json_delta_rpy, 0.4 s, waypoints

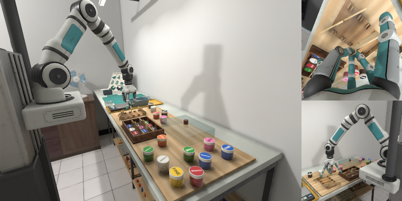R 492 242 972, 2 0 -100, 96 -28 2, 0, tips 0 -7 146, 95 -31 143, 6 7 147, -5 6 147, -95 -31 143. Base. Camera 138 -745 1264, 45 85 -25, 88 -48 -4

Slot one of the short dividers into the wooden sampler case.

{"arm": {"position": {"x": -7.7, "y": -68.9, "z": 4.8}, "rotation": {"roll": -0.3, "pitch": -0.8, "yaw": -16.5}, "grip": 0.09, "thumb": {"thumb_x": 0.0, "thumb_y": 22.4, "thumb_z": -16.7}, "index": {"index_x": -2.2, "index_y": 0.7, "index_z": 1.5}, "middle": {"middle_x": -14.0, "middle_y": -17.0, "middle_z": -15.0}, "ring": {"ring_x": 14.0, "ring_y": -20.0, "ring_z": -17.0}, "little": {"little_x": -4.5, "little_y": -1.6, "little_z": -3.6}}}
